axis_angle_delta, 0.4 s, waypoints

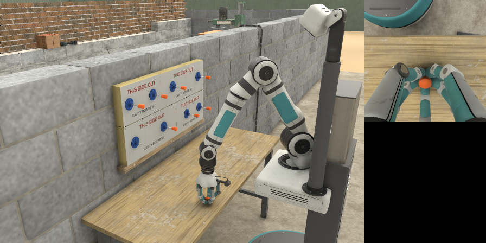R 381 219 18, 0 0 -100, 81 58 0, 13, tips 0 -14 145, 13 -4 145, 9 11 145, -9 12 146, -14 -5 145. Base. Camera -205 1345 882, 50 -79 -35, -85 -53 -2

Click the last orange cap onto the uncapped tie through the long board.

position: 0.5 0.1 1.9; rotation: 0.56 -0.83 0.00 2.0; gripper: 0.0; thumb: 0.0 0.7 -0.4; index: -1.2 0.4 -0.7; middle: -0.7 -0.9 -0.7; ring: 0.7 -1.0 -0.7; little: 1.1 0.5 -0.6
base: 0.0 0.0 0.0
